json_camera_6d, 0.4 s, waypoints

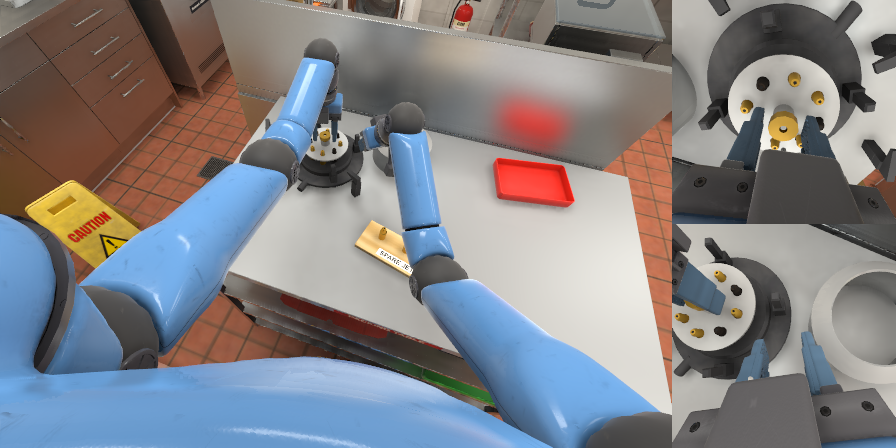R 95 -221 815, -20 -7 98, 94 -29 17, 39. L -32 -255 852, 0 52 86, -100 -6 4, 44. Base. Camera 1606, 0 -51 -86
{"right": {"position": [0.095, -0.221, 0.815], "rotation": [-0.270, -0.954, -0.127, 0.943, -0.289, 0.167], "gripper": 0.039}, "left": {"position": [-0.032, -0.255, 0.852], "rotation": [-0.074, 0.854, -0.515, -0.997, -0.063, 0.039], "gripper": 0.044}, "base": [0.000, 0.000, 0.000]}

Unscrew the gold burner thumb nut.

{"right": {"position": [0.039, -0.161, 0.773], "rotation": [-0.368, -0.923, -0.112, 0.895, -0.384, 0.229], "gripper": 0.039}, "left": {"position": [-0.032, -0.255, 0.852], "rotation": [-0.074, 0.855, -0.514, -0.997, -0.063, 0.039], "gripper": 0.044}, "base": [0.000, 0.000, 0.000]}
